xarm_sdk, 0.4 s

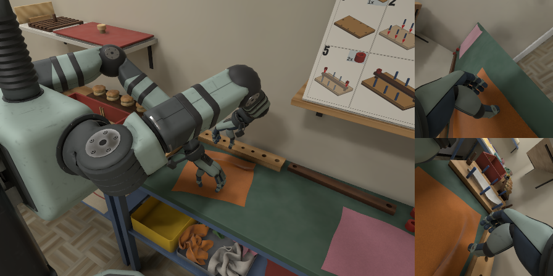R 567 -156 84, 1 0 -100, 0 100 0, 45, tips 13 10 104, 18 68 105, 3 68 105, -11 69 102. L 399 -206 33, 0 0 -100, -26 97 0, 45, tips 13 -11 105, 18 -68 105, 3 -68 105, -10 -69 102. Base. Camera -155 -554 694, 68 44 -58, 55 -83 2
right.set_servo_cartesian([566.8, -156.2, 84.3, 179.8, 0.5, 179.9])
right.set_gripper_position(476)
right.move_thumb(12.7, 10.3, 104.4)
right.move_index(17.7, 68.1, 105.1)
right.move_middle(3.2, 68.2, 105.0)
right.move_ring(-10.6, 69.1, 101.9)
left.set_servo_cartesian([398.9, -206.0, 32.8, 179.9, -0.2, -165.0])
left.set_gripper_position(470)
left.move_thumb(12.6, -10.8, 104.7)
left.move_index(17.7, -67.7, 105.2)
left.move_middle(3.3, -68.2, 105.2)
left.move_ring(-10.5, -69.1, 102.0)
base.move(0.0, 0.0, 0.0)

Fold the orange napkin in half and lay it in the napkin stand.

right.set_servo_cartesian([566.3, -155.7, 84.3, 179.8, 0.5, 179.9])
right.set_gripper_position(473)
right.move_thumb(12.7, 9.9, 104.4)
right.move_index(17.7, 67.2, 105.0)
right.move_middle(3.3, 67.8, 104.9)
right.move_ring(-10.7, 68.9, 101.9)
left.set_servo_cartesian([398.7, -205.6, 27.1, 179.9, -0.2, -165.0])
left.set_gripper_position(475)
left.move_thumb(12.6, -9.9, 104.3)
left.move_index(17.7, -67.9, 105.2)
left.move_middle(3.3, -68.4, 105.0)
left.move_ring(-10.5, -69.1, 101.9)
base.move(0.0, 0.1, 0.0)
